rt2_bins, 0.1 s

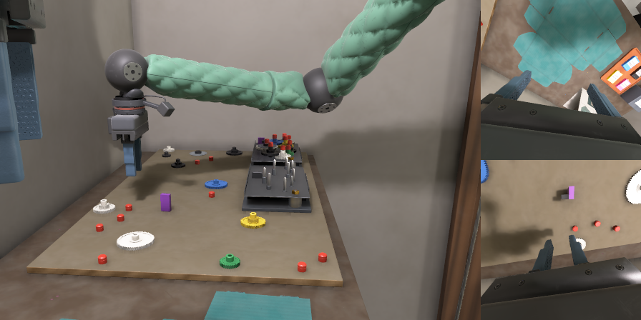R 608 -612 896, 0 0 -100, 39 92 0, 32. L 740 -13 1093, 0 0 -100, 0 100 0, 110. Base. Camera 693 297 1153, -33 -91 -26, -94 34 0

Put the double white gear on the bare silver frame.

0 140 129 125 128 128 126 181 128 128 128 128 128 128 0 128 128 128
